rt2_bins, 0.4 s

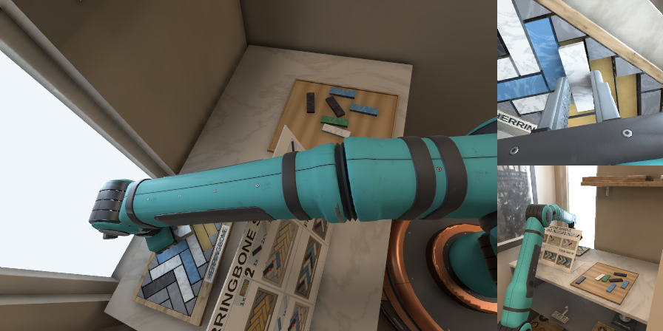R 923 124 50, 0 0 -100, 65 -76 0, 24. Base. Camera 623 198 649, 22 -43 -88, -97 -21 -14

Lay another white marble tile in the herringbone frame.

0 128 128 120 128 128 128 255 128 128 128
